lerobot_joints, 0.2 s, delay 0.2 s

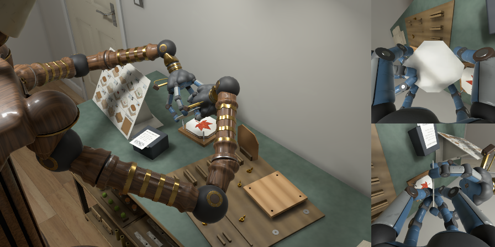R joints 55 66 -71 106 95 -76 11, 699 -124 246, 13 70 -71, 78 36 50, 10, tips 0 -15 179, 15 1 179, 1 15 179, -14 0 179. L joints 31 69 -74 89 102 -73 -4, 705 -78 208, -14 -70 -70, -60 62 -51, 137, tips 0 80 179, 78 1 179, 0 -77 179, -77 1 179. Torso joints 292. Base. Camera -179 -1156 1193, 49 63 -60, 76 -64 -5
{"right_j1.pos": 54.6, "right_j2.pos": 65.7, "right_j3.pos": -71.2, "right_j4.pos": 106.3, "right_j5.pos": 95.4, "right_j6.pos": -75.8, "right_j7.pos": 10.8, "right_grip.pos": 5, "right_thumb_x.pos": 0.0, "right_thumb_y.pos": -14.5, "right_thumb_z.pos": 178.9, "right_index_x.pos": 14.8, "right_index_y.pos": 0.9, "right_index_z.pos": 179.1, "right_middle_x.pos": 0.8, "right_middle_y.pos": 14.8, "right_middle_z.pos": 179.1, "right_ring_x.pos": -14.4, "right_ring_y.pos": -0.4, "right_ring_z.pos": 178.7, "left_j1.pos": 30.6, "left_j2.pos": 69.3, "left_j3.pos": -74.4, "left_j4.pos": 89.2, "left_j5.pos": 102.1, "left_j6.pos": -72.7, "left_j7.pos": -4.1, "left_grip.pos": 70, "left_thumb_x.pos": 0.0, "left_thumb_y.pos": 79.8, "left_thumb_z.pos": 179.1, "left_index_x.pos": 78.3, "left_index_y.pos": 1.0, "left_index_z.pos": 178.6, "left_middle_x.pos": -0.4, "left_middle_y.pos": -77.0, "left_middle_z.pos": 178.8, "left_ring_x.pos": -77.5, "left_ring_y.pos": 0.9, "left_ring_z.pos": 178.8, "t1.pos": 291.8, "forward.pos": 0.0, "left.pos": 0.0, "turn_left.pos": 0.0}

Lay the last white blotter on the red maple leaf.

{"right_j1.pos": 54.6, "right_j2.pos": 65.7, "right_j3.pos": -71.2, "right_j4.pos": 106.3, "right_j5.pos": 95.4, "right_j6.pos": -75.8, "right_j7.pos": 10.8, "right_grip.pos": 13, "right_thumb_x.pos": 0.0, "right_thumb_y.pos": -22.5, "right_thumb_z.pos": 178.9, "right_index_x.pos": 22.8, "right_index_y.pos": -0.1, "right_index_z.pos": 179.1, "right_middle_x.pos": 0.5, "right_middle_y.pos": 22.7, "right_middle_z.pos": 178.7, "right_ring_x.pos": -22.4, "right_ring_y.pos": -0.4, "right_ring_z.pos": 178.7, "left_j1.pos": 30.6, "left_j2.pos": 69.3, "left_j3.pos": -74.4, "left_j4.pos": 89.2, "left_j5.pos": 102.1, "left_j6.pos": -72.7, "left_j7.pos": -4.1, "left_grip.pos": 63, "left_thumb_x.pos": 0.0, "left_thumb_y.pos": 79.4, "left_thumb_z.pos": 179.1, "left_index_x.pos": 70.7, "left_index_y.pos": 0.4, "left_index_z.pos": 178.6, "left_middle_x.pos": -0.3, "left_middle_y.pos": -71.8, "left_middle_z.pos": 178.8, "left_ring_x.pos": -71.5, "left_ring_y.pos": -0.1, "left_ring_z.pos": 178.8, "t1.pos": 291.9, "forward.pos": 0.1, "left.pos": 0.1, "turn_left.pos": 0.0}
